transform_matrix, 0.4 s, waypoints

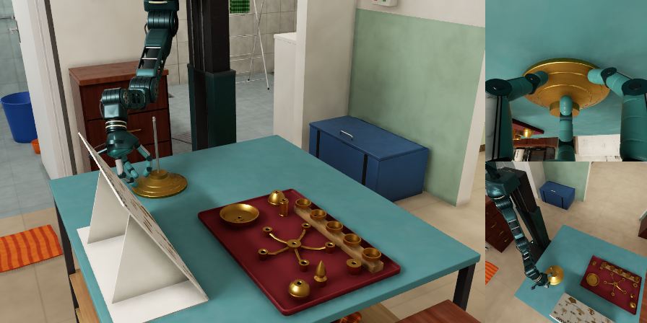R 406 499 36, -34 17 -92, -78 -60 18, 47, tips 0 -36 152, 36 21 152, -15 9 148. Base. Camera 861 1819 677, -48 -78 -40, -85 53 -1
matrix: 0.521 -0.782 -0.343 0.406 -0.785 -0.597 0.169 0.499 -0.337 0.181 -0.924 0.036; gripper: 0.047; thumb: 0.000 -0.036 0.152; index: 0.036 0.021 0.152; middle: -0.015 0.009 0.148
base: 0.000 0.000 0.000

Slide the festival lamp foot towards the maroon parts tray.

matrix: 0.522 -0.792 -0.316 0.432 -0.792 -0.588 0.166 0.490 -0.317 0.164 -0.934 0.034; gripper: 0.037; thumb: 0.000 -0.028 0.149; index: 0.024 0.014 0.150; middle: -0.020 0.012 0.149
base: 0.000 0.000 -0.001
